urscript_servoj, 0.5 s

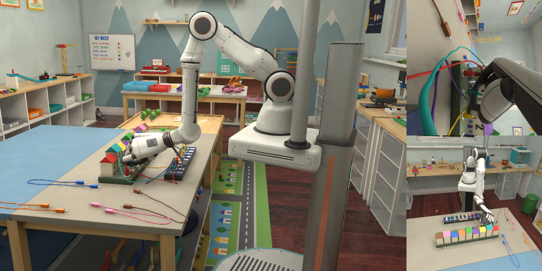R joints -23 48 130 155 78 105, 606 222 814, 76 -18 -63, 39 90 22, 0, tips 24 51 154, 26 80 157, 9 64 88, -15 61 79, -31 59 72. Torso joints 576. Base. Camera -274 1303 1338, 43 -86 -28, -89 -45 2
servoj([-0.4018, 0.8368, 2.2706, 2.7106, 1.3643, 1.8317])
rq_move(255)
set_thumb([0.024, 0.051, 0.154])
set_index([0.026, 0.080, 0.157])
set_middle([0.009, 0.064, 0.088])
set_ring([-0.015, 0.061, 0.079])
set_little([-0.031, 0.059, 0.072])
set_torso([0.576])
set_base([0.000, 0.000, 0.0000])

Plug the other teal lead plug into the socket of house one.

servoj([-0.3852, 0.8675, 2.2531, 2.6666, 1.4142, 1.8396])
set_thumb([0.025, 0.056, 0.152])
set_index([0.027, 0.074, 0.154])
set_middle([0.009, 0.064, 0.089])
set_ring([-0.014, 0.061, 0.079])
set_little([-0.030, 0.059, 0.072])
set_base([0.000, 0.000, -0.0001])
